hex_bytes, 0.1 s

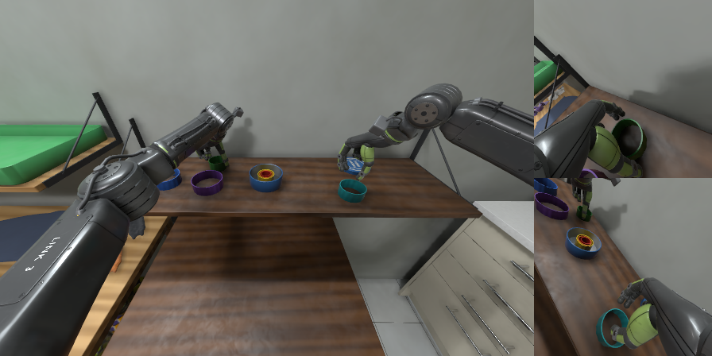R 241 277 425, 0 100 -1, -42 1 91, 38, tips 15 20 124, 24 73 125, 6 73 125, -10 41 66, -21 39 60. L -195 342 605, 10 99 14, 84 0 -55, 88, tips 15 5 125, 24 -98 126, 7 -98 125, -10 -40 66, -22 -40 59. Base. Head 0 35. Camera 1444, 0 58 82, 100 0 0

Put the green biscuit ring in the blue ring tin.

8008008008008008009AE8008008008008008008008008008008008008008008008008008008008008001B77FF7E780080081B800800828800800800800800800800800800800800800
